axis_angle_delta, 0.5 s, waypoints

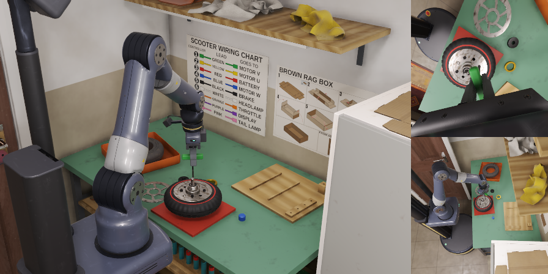R 449 130 181, 1 0 -100, 66 75 0, 15. Base. Camera -595 -1011 1060, 62 64 -45, 72 -70 -1

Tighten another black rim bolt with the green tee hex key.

position: -0.3 -0.1 -0.1; rotation: 0.01 0.00 -1.00 67.0; gripper: 0.0
base: 0.0 0.0 0.0
